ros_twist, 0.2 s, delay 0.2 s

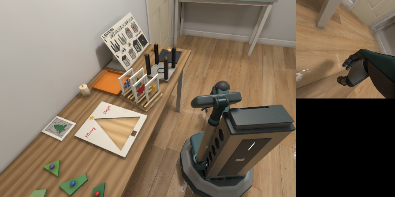R 545 -64 146, -11 -21 -97, 97 17 -15, 34, tips 15 22 124, 21 71 125, 4 71 125. Base. Camera -506 448 1567, 67 5 -74, -3 -100 -9

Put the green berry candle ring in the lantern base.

twist: {linear: {x: 0.004, y: 0.111, z: -0.007}, angular: {x: -0.01, y: -0.06, z: 0.22}}
gripper: {position: 0.034}
thumb: {thumb_x: 0.000, thumb_y: 0.000, thumb_z: 0.000}
index: {index_x: 0.000, index_y: 0.000, index_z: 0.000}
middle: {middle_x: 0.000, middle_y: 0.000, middle_z: 0.000}
cmd_vel: {linear: {x: 0.000, y: 0.000}, angular: {z: 0.00}}
